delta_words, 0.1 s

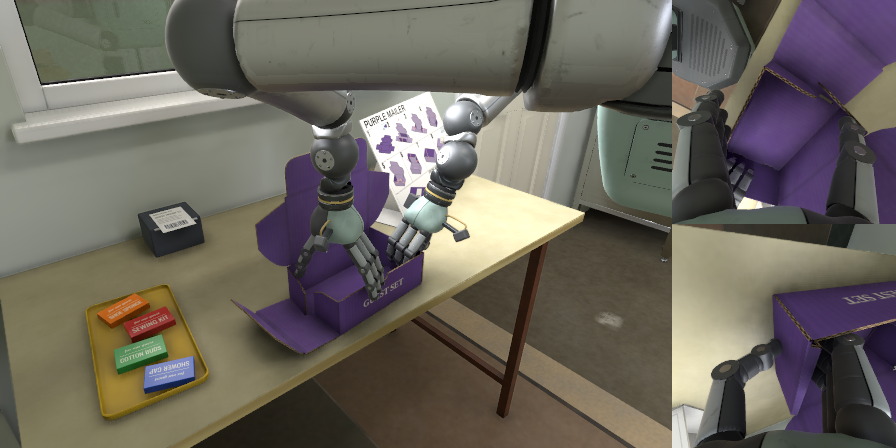R 136 505 797, -39 92 -7, -63 -32 -70, 5, tips 0 -10 140, 23 15 144, 0 13 144, -23 12 145. L -5 458 671, 0 100 0, -94 1 35, 126, tips 0 76 145, 23 -74 147, 0 -74 147, -23 -74 147. Base. Camera 544, -1 46 89, 100 2 0

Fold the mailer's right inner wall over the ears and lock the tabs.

R left 2 up 2 away 1 tipaway 0 close 5t500515493i500493498m500490496r500484493 L right 2 down 4 near 1 tipnear 1 tipright 2 close 9t500490503i500500500m500500500r500502501 B500500500
